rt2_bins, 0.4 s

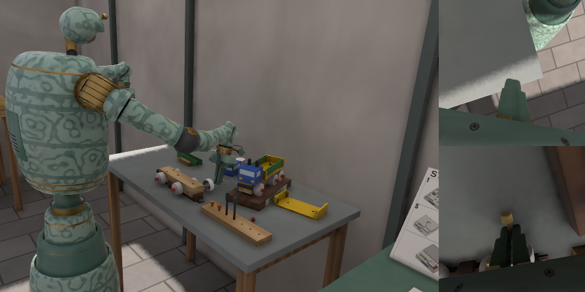R 525 -272 40, -21 -1 -98, 3 -100 0, 5. L 393 326 223, -17 -30 -94, -87 49 0, 0. Base. Camera -384 -1382 658, 60 74 -31, 78 -62 4

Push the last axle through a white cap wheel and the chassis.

0 127 128 124 128 128 128 255 128 128 128 128 128 128 255 128 128 128
